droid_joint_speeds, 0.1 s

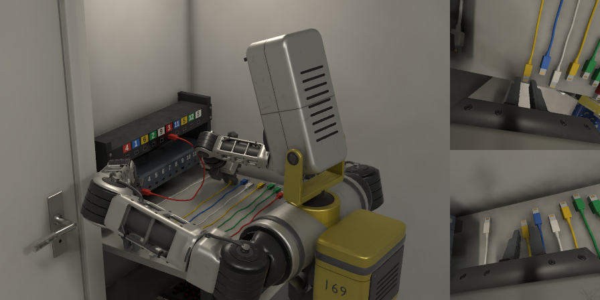R joints 75 35 -68 54 33 -98 95, 596 -449 17, 8 -64 -77, -99 -13 0, 20. L joints 103 11 -113 67 114 -71 -33, 535 28 22, 2 -12 -99, -99 -12 0, 18. Torso joints 325. Base. Camera -525 983 832, 58 -73 -37, -78 -63 0

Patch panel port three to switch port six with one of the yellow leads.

[0.00, 0.00, 0.00, -0.01, 0.00, 0.01, 0.00, 0.82, -0.01, -0.02, 0.01, -0.04, 0.00, -0.01, -0.01, 0.83, 0.000, 0.000, 0.000, 0.00]
